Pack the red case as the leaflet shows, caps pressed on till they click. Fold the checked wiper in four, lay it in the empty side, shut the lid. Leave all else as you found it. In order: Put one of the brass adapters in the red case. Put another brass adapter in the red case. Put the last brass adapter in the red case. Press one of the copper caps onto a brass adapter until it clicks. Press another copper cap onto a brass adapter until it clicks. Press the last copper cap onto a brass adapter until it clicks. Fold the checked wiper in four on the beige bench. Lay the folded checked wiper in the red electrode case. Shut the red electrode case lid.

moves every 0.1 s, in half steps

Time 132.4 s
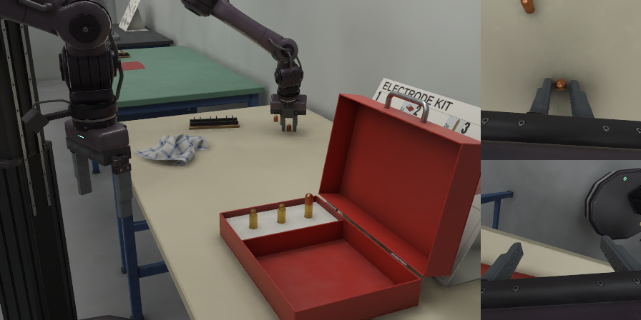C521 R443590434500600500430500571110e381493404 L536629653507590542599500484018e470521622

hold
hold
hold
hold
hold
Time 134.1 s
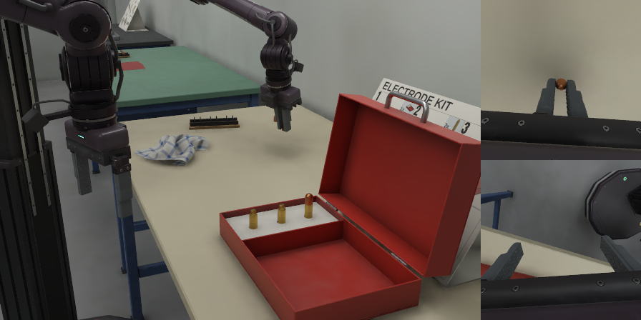C521 R443590434500600500430500571110e381493404 L527611596514597519563506423015e467514631

L482488382489554506500
L483488384489556504500
L481488384490558501500
L480488382489558499500
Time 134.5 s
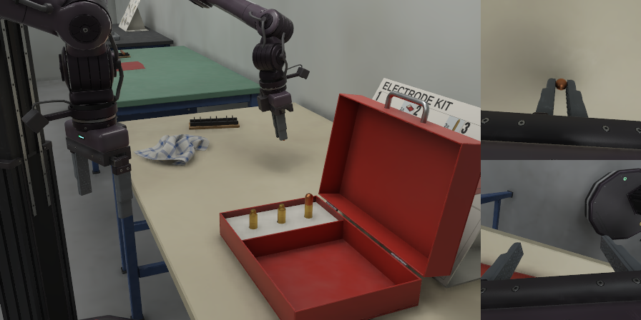C521 R443590434500600500430500571110e381493404 L523609569517598505524501403015e471516625

L480486382489558497500
L480486382490558495500
L480488382491556492500
L483486384492554490500
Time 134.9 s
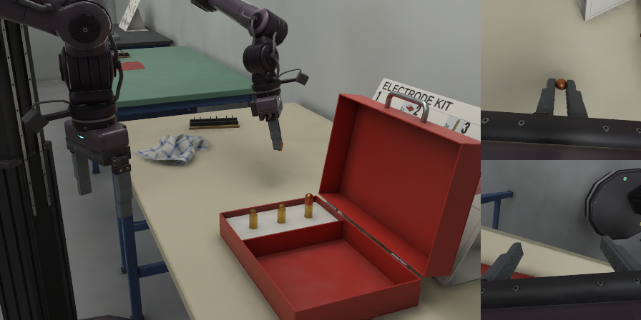C521 R443590434500600500430500571110e381493404 L520606542520598490480494402015e475518617

L481486384492552490500
L481486384492550490500
L481486386494546487500
L481486386494542487500
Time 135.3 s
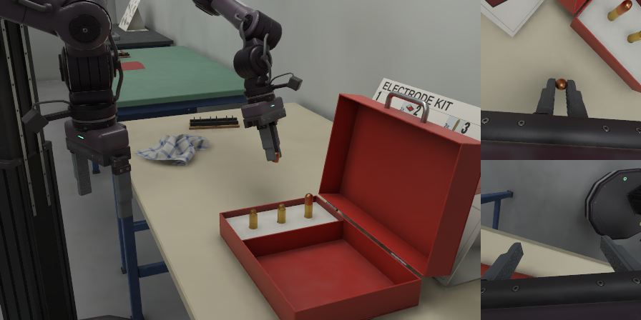C521 R443590434500600500430500571110e381493404 L516603516522595477444493417015e479519604

L481486384494540487500
L481488386496538487500
L484494394496532487500
L488500405496528489500
